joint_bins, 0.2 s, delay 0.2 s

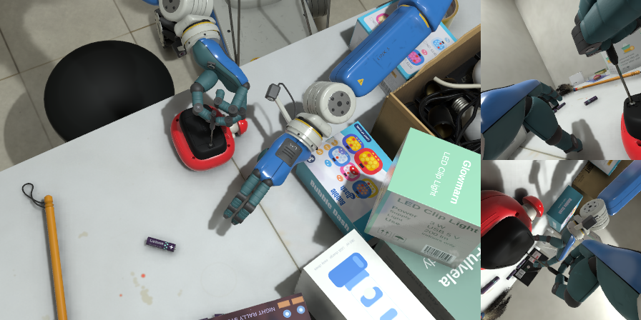R joints -13 39 -5 135 -1 -36 -47, 528 -308 132, 84 -52 -16, 53 85 -2, 0, tips 16 37 107, 19 54 108, 7 44 65. L joints 63 3 -69 55 8 -9 73, 634 -289 50, 21 -62 -76, -65 49 -58, 85, tips 15 3 124, 21 -97 125, 4 -97 125. Torso joints 502. Base. Camera 1125 -509 1289, -41 17 -90, 29 96 6

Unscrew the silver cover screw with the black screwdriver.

124 166 127 119 156 165 131 0 128 128 128 128 128 128 128 128 128 128 128 128 128 128 128 128 225 128 128 128 128 128 128 128 128 128 128 128 128 128
